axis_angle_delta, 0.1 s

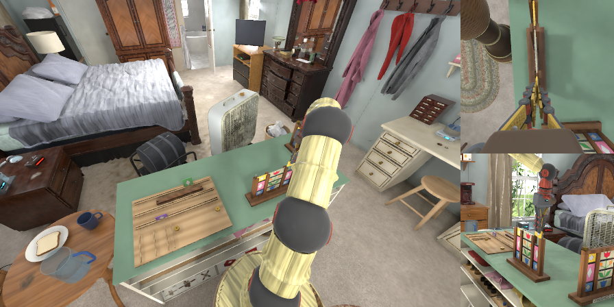R 349 -567 258, 3 13 -99, 96 -26 0, 3. Base. Camera 40 131 954, 56 -45 -69, -63 -78 0

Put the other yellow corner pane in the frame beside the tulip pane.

position: 0.0 0.4 -0.4; rotation: -0.95 0.30 0.00 5.4; gripper: 0.0
base: 0.0 0.0 0.0
